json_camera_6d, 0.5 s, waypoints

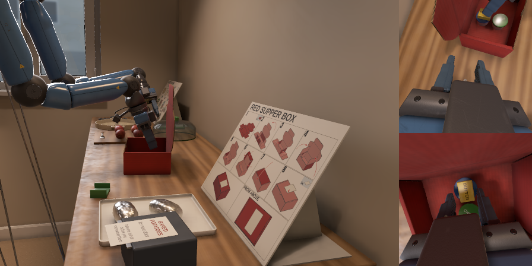R -172 40 1227, 34 91 24, 15 20 -97, 41. L -204 -78 1422, 35 82 -46, -93 23 -30, 40. Base. Camera 359, 4 -98 -19
{"right": {"position": [-0.172, 0.040, 1.227], "rotation": [0.930, -0.361, 0.072, 0.151, 0.197, -0.969], "gripper": 0.041}, "left": {"position": [-0.204, -0.078, 1.422], "rotation": [0.138, -0.529, -0.837, -0.927, 0.230, -0.298], "gripper": 0.040}, "base": [0.000, 0.000, 0.000]}

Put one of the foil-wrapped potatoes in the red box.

{"right": {"position": [-0.200, 0.008, 1.116], "rotation": [0.937, -0.312, -0.159, -0.102, 0.191, -0.976], "gripper": 0.070}, "left": {"position": [-0.204, -0.078, 1.422], "rotation": [0.138, -0.529, -0.837, -0.926, 0.230, -0.298], "gripper": 0.040}, "base": [0.000, 0.000, 0.000]}
